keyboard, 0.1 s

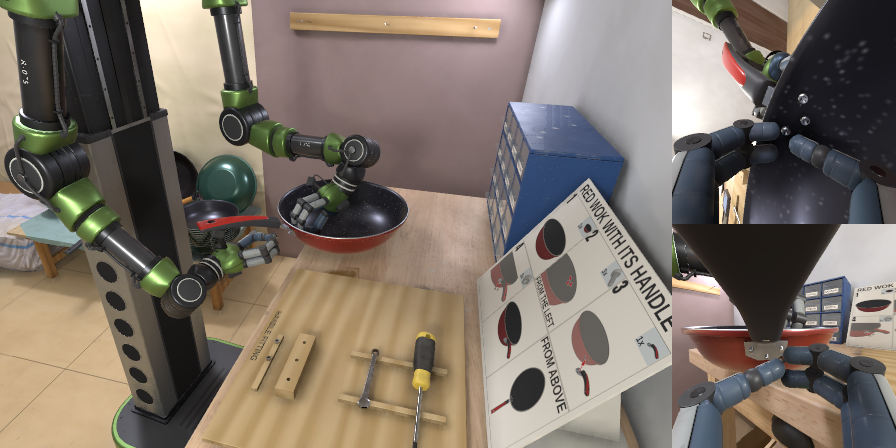R -126 500 821, 89 -24 39, 38 -9 -92, 0, tips 0 -8 129, 12 8 131, -12 4 129. L -82 490 839, -70 43 -57, 16 87 46, 9, tips 0 13 130, 12 -12 130, -12 -12 130. Base. Camera 1439, 1 49 87, 100 -2 0

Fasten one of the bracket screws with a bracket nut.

L> a1 s1
